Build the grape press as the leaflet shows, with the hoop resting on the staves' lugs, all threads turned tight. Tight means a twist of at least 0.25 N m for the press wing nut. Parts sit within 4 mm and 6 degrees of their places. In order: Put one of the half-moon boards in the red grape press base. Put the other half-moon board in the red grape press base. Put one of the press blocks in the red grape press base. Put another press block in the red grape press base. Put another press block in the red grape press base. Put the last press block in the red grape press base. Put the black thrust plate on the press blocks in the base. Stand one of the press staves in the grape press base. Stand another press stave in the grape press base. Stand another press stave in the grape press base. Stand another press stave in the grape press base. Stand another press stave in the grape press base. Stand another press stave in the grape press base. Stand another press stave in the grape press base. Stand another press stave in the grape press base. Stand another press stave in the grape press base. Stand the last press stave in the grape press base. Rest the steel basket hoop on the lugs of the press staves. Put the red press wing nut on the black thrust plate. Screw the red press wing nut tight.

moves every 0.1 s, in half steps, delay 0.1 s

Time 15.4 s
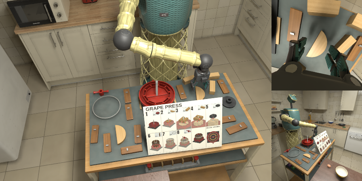C549 R583787503499600506599500513072e469692509

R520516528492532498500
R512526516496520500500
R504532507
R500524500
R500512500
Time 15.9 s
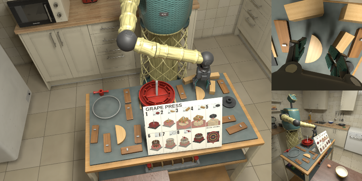C549 R586793508499600500600501491072e473694508

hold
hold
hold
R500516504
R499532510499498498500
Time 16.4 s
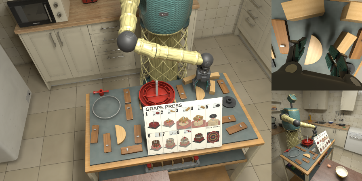C549 R586794508500600500600500492072e474695508

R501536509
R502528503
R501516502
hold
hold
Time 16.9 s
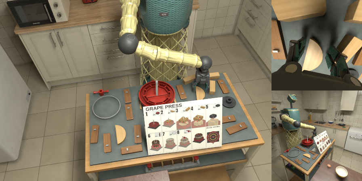C549 R587802509500600500600500493072e474699509

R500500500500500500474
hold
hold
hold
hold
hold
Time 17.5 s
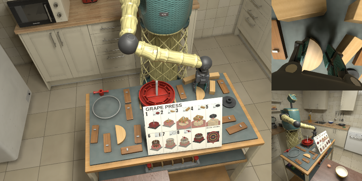C549 R587802509500600500600500493055e474699509

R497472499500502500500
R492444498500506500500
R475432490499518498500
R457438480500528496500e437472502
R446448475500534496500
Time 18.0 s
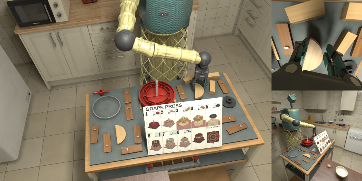C549 R583790508501600499599499483055e470693509

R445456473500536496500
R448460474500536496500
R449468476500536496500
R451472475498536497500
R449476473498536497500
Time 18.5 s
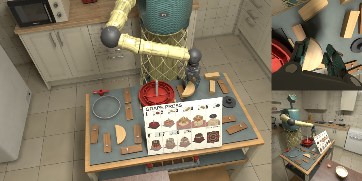C549 R568780501505600497587494452055e452687511

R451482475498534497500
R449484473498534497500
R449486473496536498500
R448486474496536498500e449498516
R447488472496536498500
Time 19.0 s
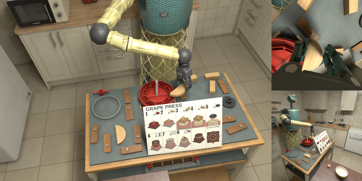C549 R554775494507599492566490426055e437684515

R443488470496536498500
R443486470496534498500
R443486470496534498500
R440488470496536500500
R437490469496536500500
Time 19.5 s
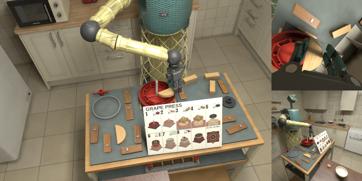C549 R539772486506599486538485409055e424682521

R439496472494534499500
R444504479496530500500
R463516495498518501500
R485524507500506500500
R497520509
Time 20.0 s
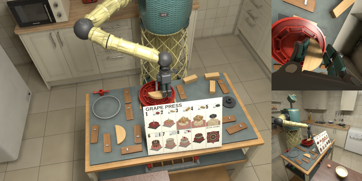C549 R525773481502598483514482403055e414682526

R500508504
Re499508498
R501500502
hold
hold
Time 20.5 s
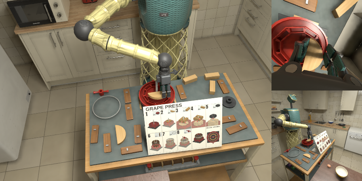C549 R525775482502598483514482403055e413684526

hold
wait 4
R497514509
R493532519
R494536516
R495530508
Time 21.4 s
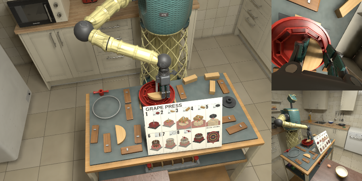C549 R524780485502598482514482403055e413686527

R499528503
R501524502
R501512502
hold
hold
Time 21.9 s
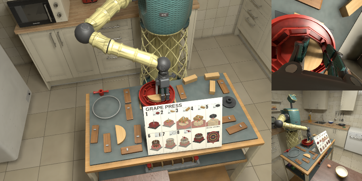C549 R524785485502598482514482403055e413689527

R498500501501500502510
hold
hold
hold
R502494499
R507470496
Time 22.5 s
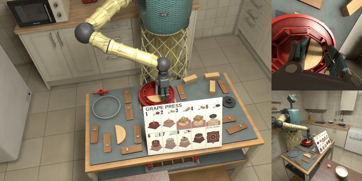C549 R523785485502599483514483403066e413689526

R510442489500496500500
R513422473502486499500
R516416454503476501500e507458496
R518412443504470502500e516460492
R520414442504468502500
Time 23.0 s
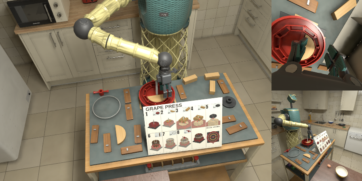C549 R526770479504599484524484404066e414680526

R518416443503468501500
R513410442503466501500
R499416443504466502500
R484420441502464503500e509472499
R466430443502464503500e496480505
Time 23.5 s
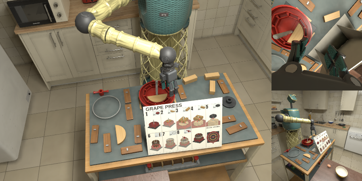C549 R529746463506599490553488416066e420669524

R445436447502464503500e483486511
R428446454501466502500
R412458459501468502500
R405470466502472503500
R403478472502474503503
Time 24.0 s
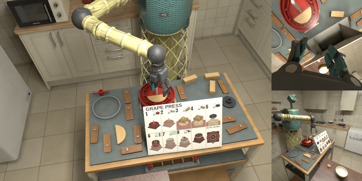C549 R513730450507600494577491437066e414665527

R400486474500474504500
R398492475500476504500e456510528
R399504479500476504500
R401520478502474503500
R404538481502472503500
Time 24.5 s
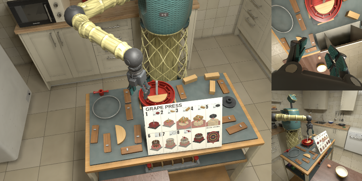C549 R486727443506600497590494458069e403666535

R413552482500470504500
R425568486500470504500
R439580489499472503500
R454594494499474503500e487546506
R467598497498476504500e492548503
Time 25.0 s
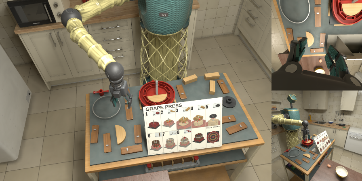C549 R463743439504600500599496484069e395674539

R476602499498478504500
R478602500499480503500
R480602499499480503500
R483602499499480503500e505552497
R484600501499482503500
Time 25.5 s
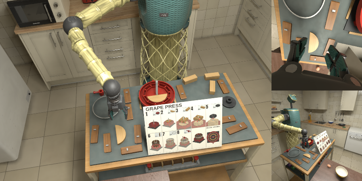C549 R455771438501600500600499505069e395686539

R484596501499484503500
R490572499498490501500
R498546501498496501500
R501522502
R501508502
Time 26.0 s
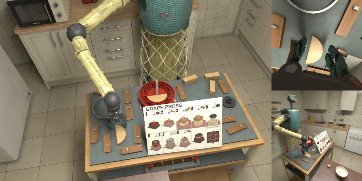C549 R452793438500600500599500517069e397697538

hold
hold
hold
R504518502
R508534505500498500500
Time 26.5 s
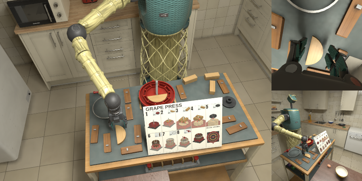C549 R452794438500600500599500517069e397697538

R505540504
R503528501
R501516502
hold
hold
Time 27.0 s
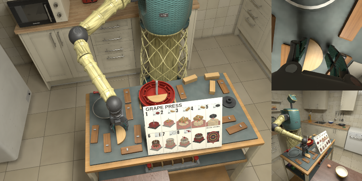C549 R453802439500600500598500517069e399701538

R502498499500500500478
hold
hold
hold
hold
hold
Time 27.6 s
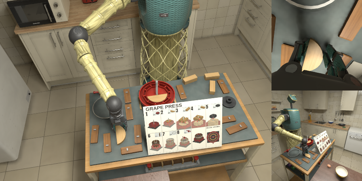C549 R453802439500600500598500517055e399701538

R503470505500498500500
R503442512500494500500e481476512
R508432538499482498500
R510442565501470497500
R515450576502464496500
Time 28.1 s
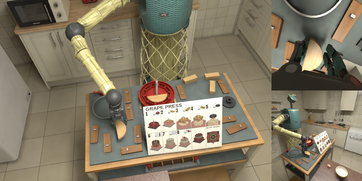C549 R454791444500600499596500527055e394696541

R516454577504464495500
R521458577504464495500
R526458581505462497500e464486537
R531458585505462497500
R534460587505464497500
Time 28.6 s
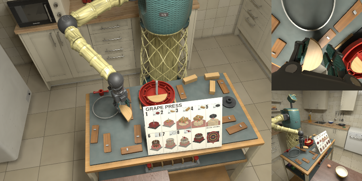C549 R460779465504600502581496558055e383690552

R537462588505464497500
R541462590505462497500
R543460589505462497500
R546462590507464496500e486490516
R547466584508464497500e495496508
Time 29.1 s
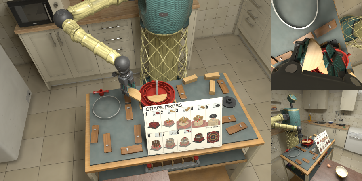C549 R470768489505600506557492582055e376684559

R547470577506462498500
R548476564506462498500
R551484558506464498500
R553494542506464498500
R551504524506464498500
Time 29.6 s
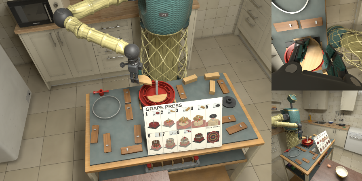C549 R483762507503599512526487596055e377682558

R554516503506462498500
R557526485504464500500e552520443
R558536475504466500500
R554542473504468500500
R534540476500480500500
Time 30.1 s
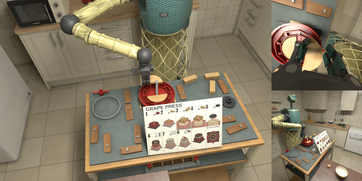C549 R497769505499598518492482598055e389685545

R517534482
R503520491
R501508497
hold
hold
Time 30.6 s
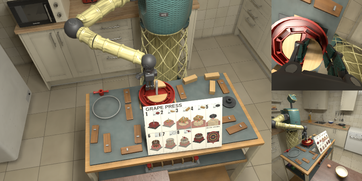C549 R501775502498598518487482597055e396688539

hold
R500500500
hold
hold
R502516492
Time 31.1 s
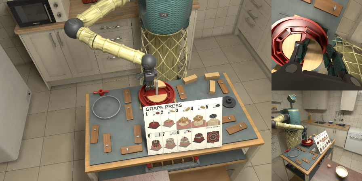C549 R501775502498598518487482597055e396688539

R505532485501498502500
R506536487
R505530492e507520496
R502526499e504524500
R500522500e503518501
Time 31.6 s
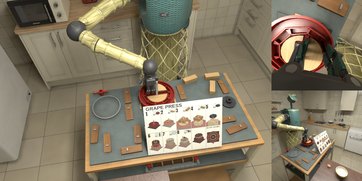C549 R502783499497598519486481597055e398692537

R500514500e502504499
hold
hold
hold
R502500499500500500510
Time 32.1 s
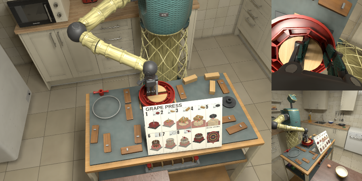C549 R501785499497598518486481597055e399693537

hold
hold
hold
hold
R501500502
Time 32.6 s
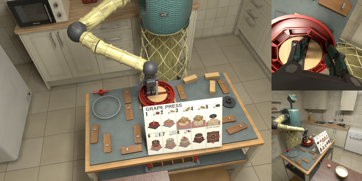C549 R502785499496598519486481597066e399693537

R499496503
R497470509
R493448519499498498500
R491452553496496498500e465476527
R497470585494492499500e466492529
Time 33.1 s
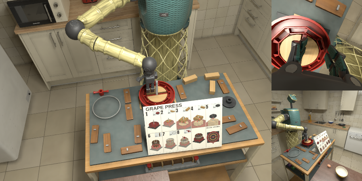C549 R501778502497598518485482597066e397690538

R532484587493490500500
R570492569494492499496
R597494552496494498500
R605496542497494499493e573510444
R605496537494492499500e588514441
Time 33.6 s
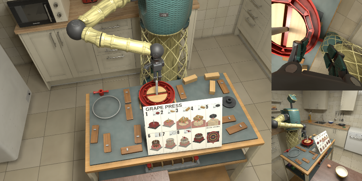C549 R516775521497599511478488597059e399689536

R604500533494492499497e589512443
R605506527496494498500e594516447
R607512522495492496500e596520453
R608520516492490495500e601524457
R604528510492490495500e602528463
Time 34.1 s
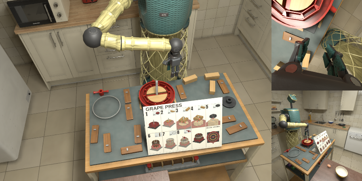C549 R544776528498600506470494595055e425693520

R599540506492490495500e599532470
R587546502493492497500e588532477
R552546500494494499500e555532489
R516540499
R497524499
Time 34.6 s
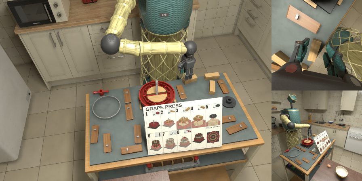C549 R565787529499600501463499593055e449701513

R496510500
R500504500
hold
hold
hold
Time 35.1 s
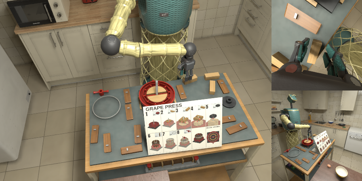C549 R565790529499600500463500593055e449703513

hold
hold
R498516497
R495532496499500498500
R495536496
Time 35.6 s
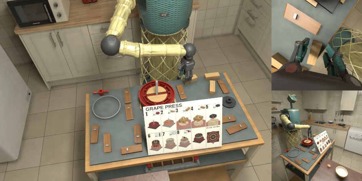C549 R564792529500600500463500593055e449703513

R499528498
R500514500
hold
R500500500
R500500500500500500470
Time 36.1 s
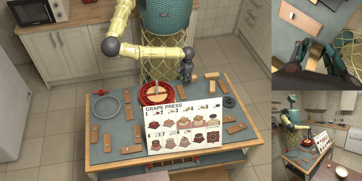C549 R564797529500600500463500593055e448706514

hold
hold
hold
hold
hold
hold
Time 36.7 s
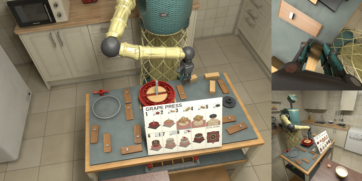C549 R564797528500600500463500593035e449706514

hold
R498470497500498500500
R493440493500492500500e485464498
R483434478500480500500e472458501
R472444463502468499500
R466452455502462499500
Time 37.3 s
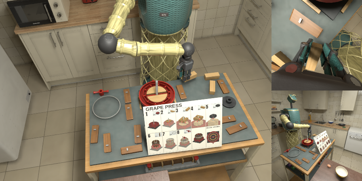C549 R561786525500600500453500589035e445700514

R465458453500462500500
R466464455498462501500
R466470455498462501500
R465476456500462500500e467480512
R464480454500462500500
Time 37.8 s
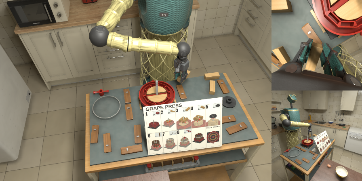C549 R551776513501600500425500566035e435688516

R464484454500462500500
R464486454498464501500
R463488453498462501500
R462488451500462500500
R462488451500462500500e473496513
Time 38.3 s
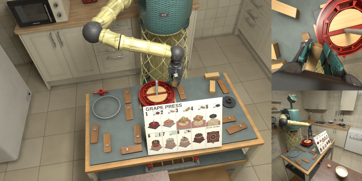C549 R541772500501600500407500536035e427683519

R459488450498462501500
R456490450498462501500
R458490449501462502500
R456494450501462502500
R458500453498466501500
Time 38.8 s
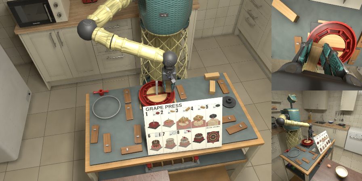C549 R529770486500600501400500500035e419681523

R467514474498478501500
R480526494
R489522502
hold
R500502500
